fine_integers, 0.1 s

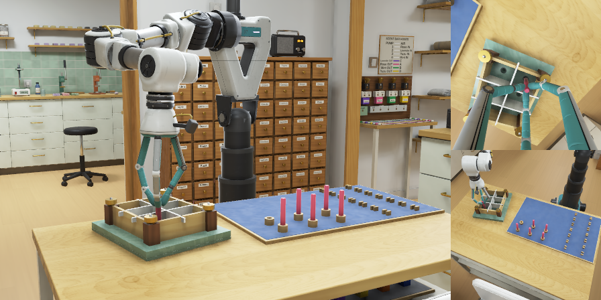R 511 -613 860, 0 -4 -100, -10 -99 4, 7, tips 0 -8 199, 10 6 199, -8 5 199. Base. Camera 1464 -1134 1145, -80 58 -16, 59 81 0
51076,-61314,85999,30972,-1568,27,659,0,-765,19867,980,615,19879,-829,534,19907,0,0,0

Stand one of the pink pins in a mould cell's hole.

51079,-61229,85256,30974,-1567,27,0,0,36,19574,-493,-35,19280,652,-112,19305,-8,3,2
